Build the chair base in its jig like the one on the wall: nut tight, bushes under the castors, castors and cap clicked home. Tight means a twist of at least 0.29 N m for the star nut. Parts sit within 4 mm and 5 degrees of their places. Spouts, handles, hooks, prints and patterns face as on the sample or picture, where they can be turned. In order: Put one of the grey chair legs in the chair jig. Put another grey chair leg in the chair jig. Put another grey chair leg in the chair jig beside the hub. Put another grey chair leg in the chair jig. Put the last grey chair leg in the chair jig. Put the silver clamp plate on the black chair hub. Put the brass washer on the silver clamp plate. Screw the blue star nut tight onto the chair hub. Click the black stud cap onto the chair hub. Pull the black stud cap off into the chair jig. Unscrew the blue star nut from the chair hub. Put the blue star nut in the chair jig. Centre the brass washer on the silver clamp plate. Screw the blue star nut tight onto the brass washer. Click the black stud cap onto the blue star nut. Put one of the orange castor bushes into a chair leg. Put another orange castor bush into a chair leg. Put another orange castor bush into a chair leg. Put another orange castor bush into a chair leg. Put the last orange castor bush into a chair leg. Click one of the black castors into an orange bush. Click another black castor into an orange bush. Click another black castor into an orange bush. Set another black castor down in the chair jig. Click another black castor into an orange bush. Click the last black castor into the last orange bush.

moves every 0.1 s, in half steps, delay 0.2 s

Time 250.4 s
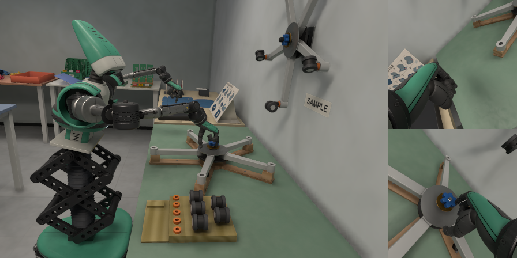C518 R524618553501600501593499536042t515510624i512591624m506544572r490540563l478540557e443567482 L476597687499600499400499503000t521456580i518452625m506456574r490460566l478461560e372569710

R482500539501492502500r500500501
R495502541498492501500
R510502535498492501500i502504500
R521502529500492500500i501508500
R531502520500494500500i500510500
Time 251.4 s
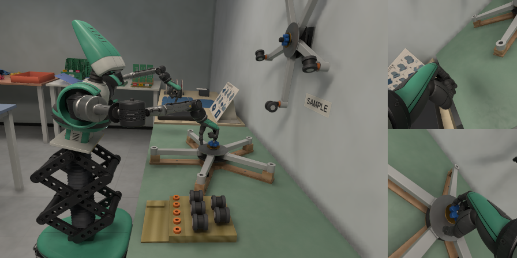C518 R526619564500600501589499546039t515510624i517585626m506544574r490540566l479540559e447567489 L475598688499600499400499503000t521456580i518452625m506456574r490460566l478461560e372569710

R507498460500496500500
R495500460500496500500i497496500e484496475
R482500466500496500500i498494500
R471498473500496500500i499492501
R463498488500494500500i501490501
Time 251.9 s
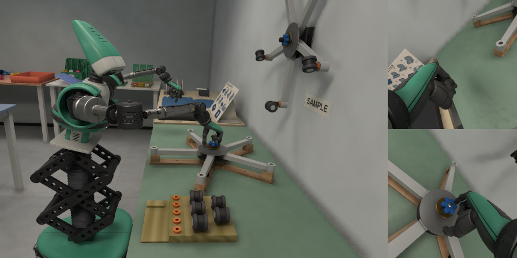C518 R528619555500600501587499549043t515510624i514592625m506544574r490540566l479540559e445568486 L476598688499600499400499503000t521456580i518452625m506456574r490460566l478461560e372569710

R461498501500494500500i503488501
R464500519500492500500i503488501
R468500532i503491500
R480500539498492501500i503497500
R495502541498492501500i502502500
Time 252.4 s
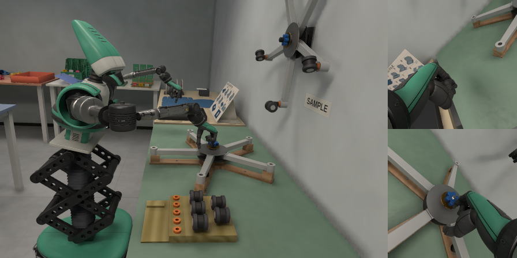C518 R521619553501600501585499552036t515510624i513578625m506544574r490540566l479540559e441568480 L475597687499600499400499503000t521456580i518452625m506456574r490460566l478461560e372569710

R511502536501492502500i502505501
R522502531501494502500i501509501
R533500520500494500500i500511501
R540500509500494500500i499513500
R541502492500496500500i498513500
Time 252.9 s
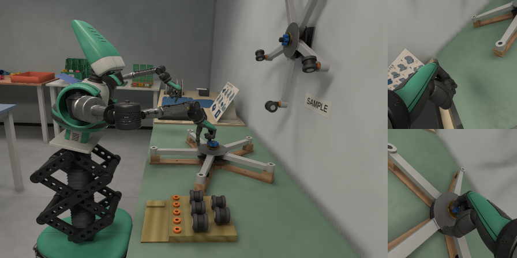C518 R520619561500600501583500557033t515510624i517573625m506544574r490540566l479540559e444568484 L475597688499600499400499503000t521456580i518452625m506456574r490460566l478461560e372569710

R538502481499496498500i498509499
R529500471499496498500i498505499e501498502
R518498463500496500500i497501499
R507498460500496500500i497498500
R495498462500496500500i497495500
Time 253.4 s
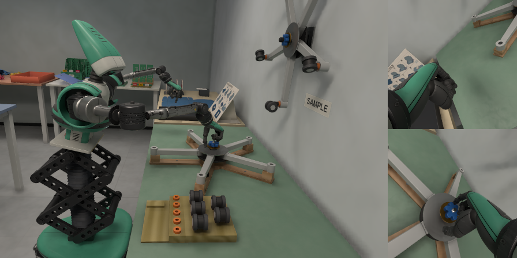C518 R529619559500600501579500561042t515510624i517590625m506544574r490540566l479540559e447569489 L476597688499600499400499503000t521456580i518452625m506456574r490460566l478461560e372569710

R482498468500496500500i498493501
R470500475500496500500i499491501
R463500488500494500500i501489501
R459500502500494500500i503487501
R460500520501492502500i503487500
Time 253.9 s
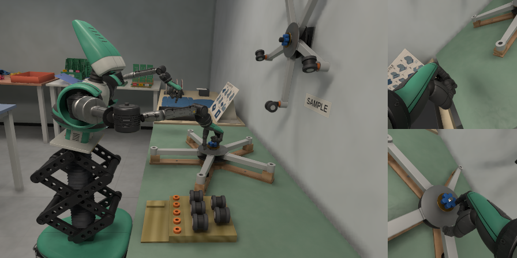C518 R527619551501600501577499563042t515510624i512591625m506544574r490540566l479540559e443570483 L476598688499600499400499503000t521456580i518452625m506456574r490460566l478461560e372569710

R468500532499492502500i503493500
R482502539498492501500
R495502541500492500500i502503501
R511502536i501507501e521496527
R522502531500494500500i501510501e522496531
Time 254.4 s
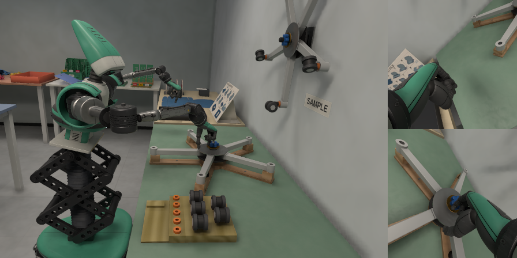C518 R520619556501600500574499567033t515510624i515573625m506544574r490540566l479540559e441570481 L475597688499600499400499503000t521456580i518452625m506456574r490460566l478461560e372569710

R531502522500494500500i499512500e522498533
R538502510500494500500i498515500
R543502491500496500500i498513500
R540502480500496500500i498508500
R529500471500496500500i497504499
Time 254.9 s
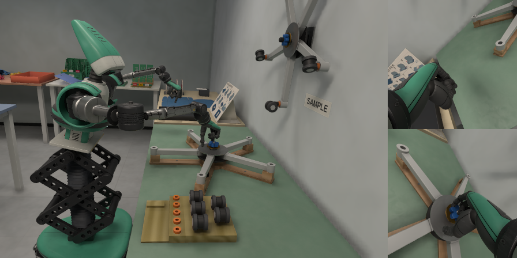C518 R525619562500600501570499571037t515510624i518581626m506544574r490540566l479540559e446569488 L475597688499600499400499503000t521456580i518452625m506456574r490460566l478461560e371569710

R517498466499496498500i497500499
R506498463499496498500i497497500
R494498464500496500500i498494500
R480500468500496500500i499492501
R470500477500496500500i501490501
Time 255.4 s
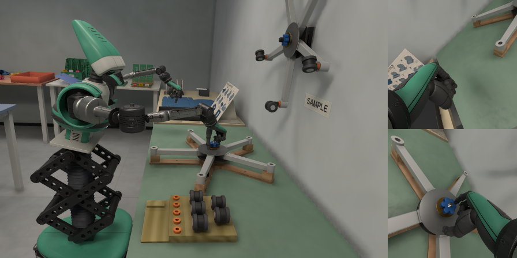C518 R531619554500600501567499574043t515510624i514592625m506544574r490540566l479540559e447571488 L476598688499600499400499503000t521456580i518452625m506456574r490460566l478461560e372569710

R464500490500494500500i503488501
R460500505i503488501
R461500522499492502500i503491500
R470500532499492502500
R484500538500492500500i503500500e507494508
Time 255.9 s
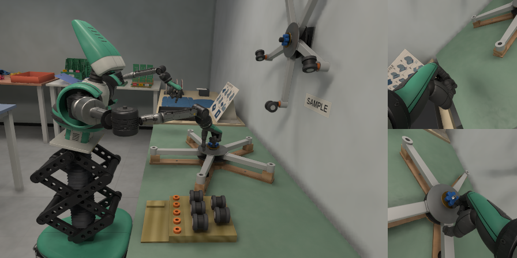C518 R524619550501600501565499576037t515510624i513579625m506544574r490540566l479540559e442572481 L476597687499600499400499503000t521456580i518452625m506456574r490460566l478461560e372569710

R495502539500492500500i502504501
R509502537i501508501
R520502534501494502500i500511501
R532502524500494500500i499515501
R541502513500494500500i498516500
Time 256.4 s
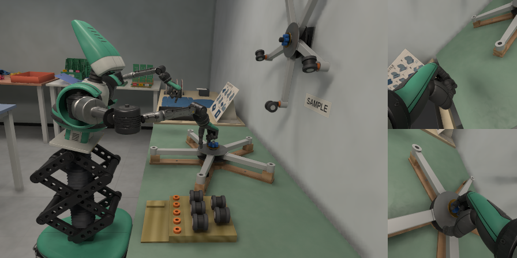C518 R522619558500600500561499579032t515510624i518571625m506544574r490540566l479540559e444571484 L475597688499600499400499503000t521456580i518452625m506456574r490460566l478461560e372569710

R546502495i496514499
R538502489500496500500i496507499
R525502501
R513504521i498498500
R503502524i499495500
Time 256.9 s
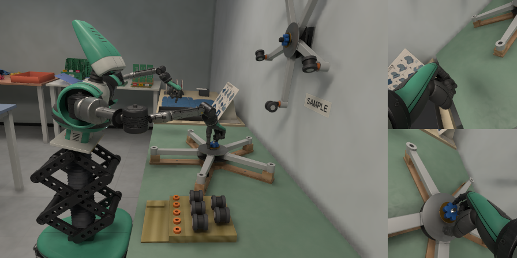C518 R530619559500600501557500582042t515510624i516591625m506544574r490540566l479540559e449573492 L476598688499600499400499503000t521456580i518452625m506456574r490460566l478461560e372569710

Ri501494500
Ri501495501
hold
Ri500498500
hold
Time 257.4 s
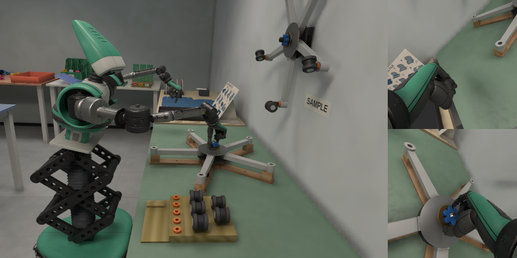C518 R532620562500600501556500583039t515510624i515585625m506544574r490540566l479540559e451573495 L475597688499600499400499503000t521456580i518452625m506456574r490460566l478461560e372569710

Rt500502500i500499500
R500498500500492500500t500504500i500495500
R500498500500484500500
R500500500500478500500t500504500i500495500
R500500500500478500500t500504500i500495500
R498500501500486500500i500495500
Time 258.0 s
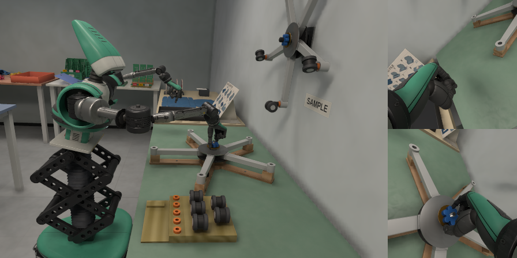C518 R532620562500600501550500586032t515514624i515579625m506544574r490540566l479540559e451574496 L475597688499600499400499503000t521456580i518452625m506456574r490460566l478461560e372569710

Rt500504500i500501500
Rt500504500i500501500
R500500500500504500500t500504500e499492498
R500500500500522500500t500504500e494486485
R500498500500544500500t500502500i500498500
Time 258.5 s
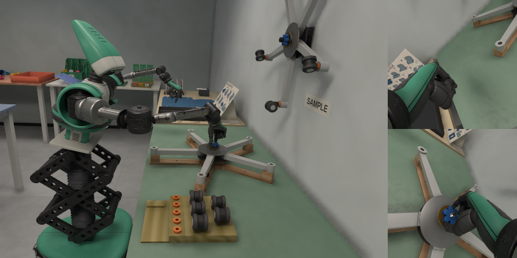C518 R532620562500600501543500590026t515519624i515577625m506544574r490540566l479540559e452575498 L475597688499600499400499503000t521456580i518452625m506456574r490460566l478461560e372569710

R500498500500564500500t501508499i501491499m500500499r500500499l500500499
R500500500500576500500t502509498i501489498m500500497r500500497l500500498
R500500500500582500500t504511498i501488498l500500497
R500500500500582500500t504513498i500488498m500500497r500500497e499464504
R500500500500576500500t504514498i500487498m500500497r500500497l501501498
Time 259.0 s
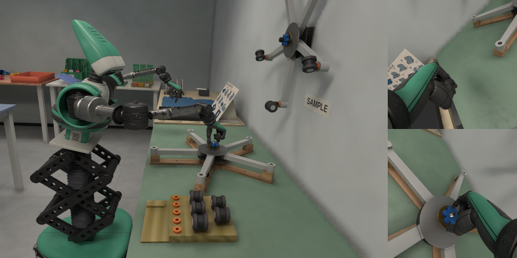C518 R532620562500600500580500561024t513520624i516575625m506544572r490540564l478540558e450570493 L475597688499600499400499503000t521456580i518452625m506456574r490460566l478461560e372569710

R500500500500570500500t506515497i500486497m500500497l501501498
R499500498500562500500t508516497i500485497m500500497r500501498l500501498
R501500498500554500500t510517497i500484497m500500497r500501498
R501500498500546500500t511519496i500483497r500501498l500500499e510488528
R499500498500538500500t513520496i500482496m500500498r500501498l500500499
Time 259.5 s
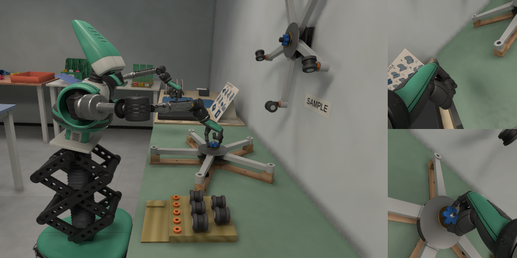C518 R532620563500600501599500510024t509521624i516575625m506544568r490540561l479541554e451564496 L475598688499600499400499503000t521456580i518452625m506456574r490460566l478461560e372569710

R499500498500524500500t514521495i500481495r500501498l500500499
R499500498500512500500t516522495i500479495m500501498l500501499
Rt517524495i500479495r500501498l500501499
Rt517525494i499478495l501501499
R499500498500506500500
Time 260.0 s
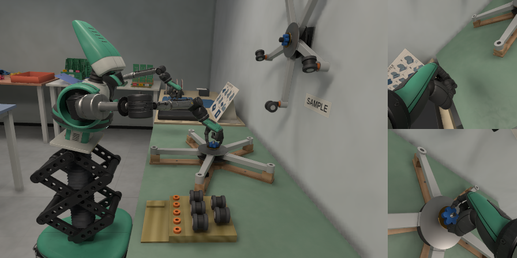C518 R532620563501600501599499485024t507520624i518574625m506545564r490542558l478541553e452562500 L475597688499600499400499503000t521456580i518452625m506456574r490460566l478461560e372569710

R499500498500518500500t518525493i499478494m500500499l500500499
R499500498500528500500
R499500498500524500500
hold
hold
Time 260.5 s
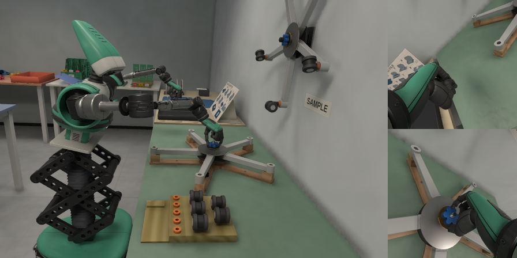C518 R532620563501600501597499476024t507520624i517574625m506545563r490542556l478542551e453562502 L475597688499600499400499503000t521456580i518452625m506456574r490460566l478461560e372569710

Rt515519496i500483496
Rt505506499i499494499
R498500499501506502500t500499500i500501500
Rt500499500i499501500
Rt501498500i499502500
Rt501498500i499501500
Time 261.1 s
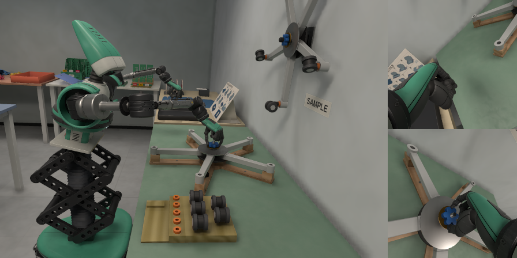C518 R532620563501600501596499474026t506519623i518575626m506545563r490543556l478542551e453562503 L475598688499600499400499503000t521456580i518452625m506456574r490460566l478461560e372569710

Rt501496500i500502500
Ri500502500
hold
hold
R500496500
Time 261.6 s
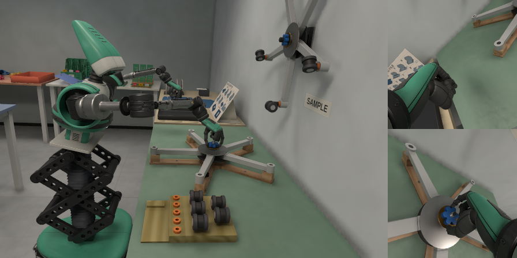C518 R532620563500600501596500472033t507515623i518580626m506545563r490543556l478542551e453562503 L475597688499600499400499503000t521456580i518452625m506456574r490460566l478461560e372569710

R500488500t503499501i499499500m500499504r500499504l500500502
R500474500t505499501i498499500m500500506l501498505
R500454500t506500501m500500506r500497504l500499503
R500438500m500500506r500499505l501498504e494470502
R498434501i499500500m500499505r500499505l501499504
R498442501t501500500r500501503l501499503
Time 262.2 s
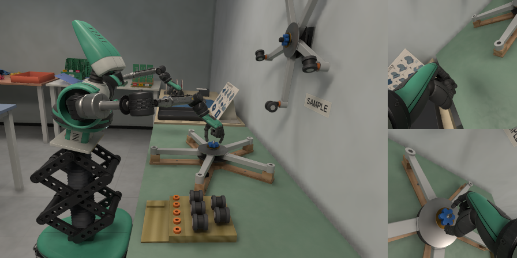C518 R532614563501600502596500472033t513514624i516579626m506544569r490540561l478540555e453561503 L475597688499600499400499503000t521456580i518452625m506456574r490460566l478461560e372569710

R500460500t501500500r500500502l500500502
R502474499t501500500m500500501
R500488500l500500501
hold
hold
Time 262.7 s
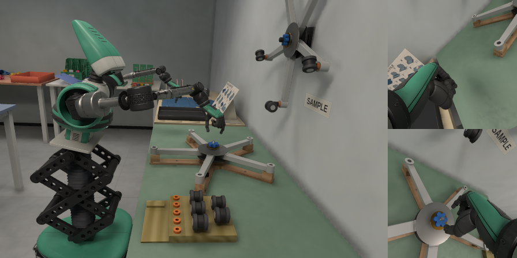C518 R532603563500600501596500472032t514514624i515579626m506544574r490540566l479539559e452555504 L475597688499600499400499503000t521456580i518452625m506456574r490460566l478461560e372569710

hold
B502500500
B506498500
B513496500
B520494501
B527493501
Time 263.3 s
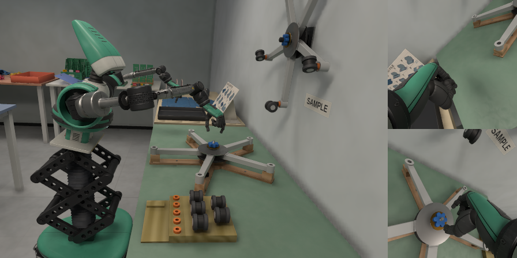C518 R532602563501600501596500472032t514514624i515579626m506544574r490540566l479539559e453555504 L476597688500600499400500503000t521456580i518452625m506456574r490460566l478461560e373569710

B532491501
B536490500
B538489501
B539489501
B538489501
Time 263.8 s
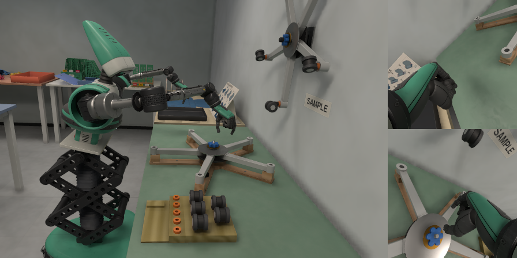C518 R547602560501600501596500472032t514514624i515579626m506544574r490540566l479539559e467555501 L490598685499600499400499503000t521456580i518452625m506456574r490460566l478461560e386569707

B536490500
B533491501
B528493501
B523494501
B516495500
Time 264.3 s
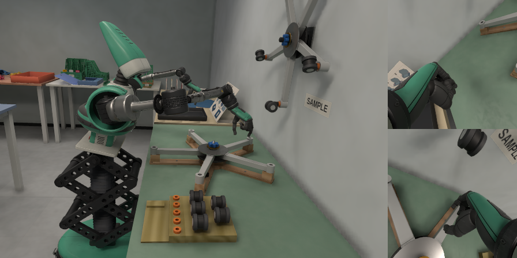C518 R566603556500600501596500472032t514514624i515579626m506544574r490540566l479539559e487555497 L509598681499600499400499503000t521456580i518452625m506456574r490460566l478461560e405569703

B509497500
hold
hold
hold
hold
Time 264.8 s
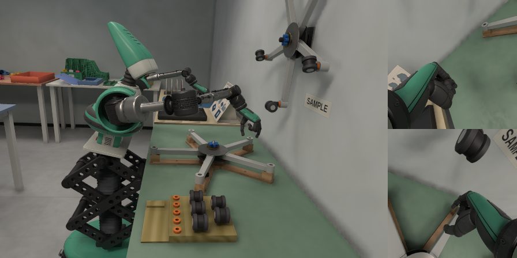C518 R574603555500600502596500473032t514514624i515579626m506544574r490540566l479539559e494555496 L517598680499600499400499503000t521456580i518452625m506456574r490460566l478461560e413569702

hold
R496504495502496501500t501503500i500497500
R488506489505490503500t501505500i500495500
R479514479510480507500i500495500
R473522472515472510500t500505500i500494500
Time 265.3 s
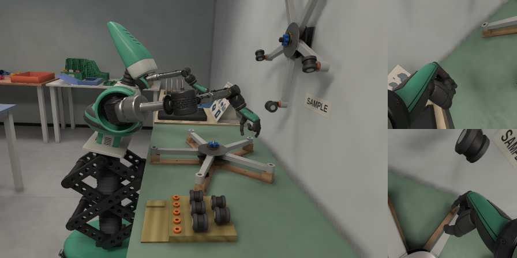C518 R574603555500600501596500473032t514514624i515579626m506544574r490540566l479539559e494555495 L516598680499600499400499503000t521456580i518452625m506456574r490460566l478461560e412569702

R470526467520468511500t500504500i500496500
R469526465520468511500t500505499i501494499
R470524467520466511500t500501500i500499500
R470526469520466511500
R471526471520466511500t499499500
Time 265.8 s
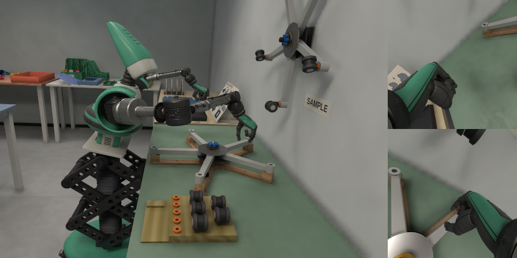C518 R567607550493599512599508494021t515521624i515572626m506544574r490540566l479539559e488561480 L516597680499600499400499503000t521456580i518452625m506456574r490460566l478461560e412569702

R473524471520466511500
R473524471518466511500
R475524470518466511500e481522477
R473524471518466513500e484520482
R473526471520466513500
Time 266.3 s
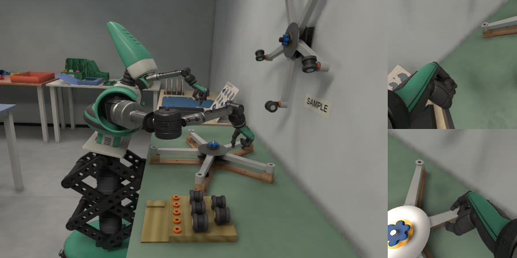C518 R558614542477594525595516529020t515522624i515571626m506544574r490540566l479539559e481569469 L516597680499600499400499503000t521456580i518452625m506456574r490460566l478461560e412569702

R473526472520466511500
R473526472520466511500
R473524472518466511500
R473524472518466511500
R474526474518466511500
